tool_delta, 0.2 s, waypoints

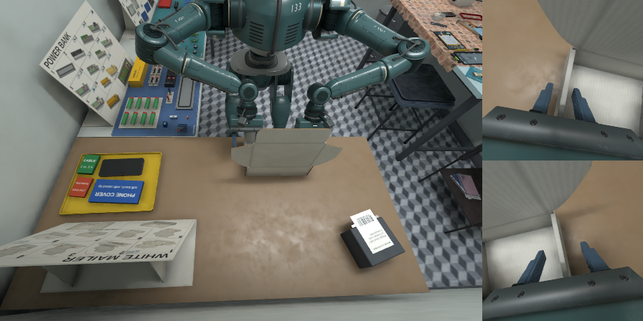R 41 651 445, 1 88 -47, -100 0 -3, 68. L 276 665 453, 1 88 -48, -100 -1 -4, 38. Base. Camera 726, 3 86 51, 100 -4 0

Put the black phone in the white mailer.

R507532457498491514513 L509493458501493495500 B500500500
